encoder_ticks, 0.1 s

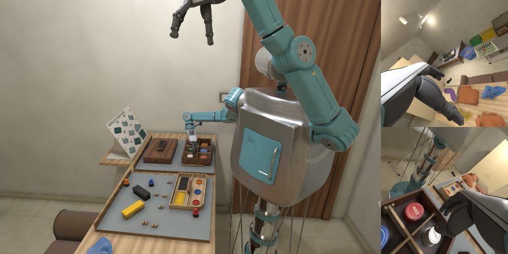R joints -42 38 56 78 90 -101 -116, 70 -566 111, -1 3 -100, 40 92 2, 30, tips 15 24 124, 24 70 126, 7 70 125. L joints 146 -21 -4 11 6 -107 23, 441 8 828, 20 0 -98, -98 0 -20, 96, tips 15 12 123, 21 -106 124, 4 -106 125. Torso joints 488. Base. Camera 801 566 847, -49 -78 -39, -85 53 -1
1571,2482,2685,2934,3067,901,728,30,15,24,124,24,70,126,7,70,125,3707,1803,2005,2177,2120,836,2310,96,15,12,123,21,-106,124,4,-106,125,488,0,0,2048

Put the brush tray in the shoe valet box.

1599,2529,2593,2970,3077,912,726,30,15,24,124,24,70,125,7,69,125,3708,1803,2005,2177,2120,836,2310,96,15,12,123,21,-106,124,4,-106,125,488,0,0,2048
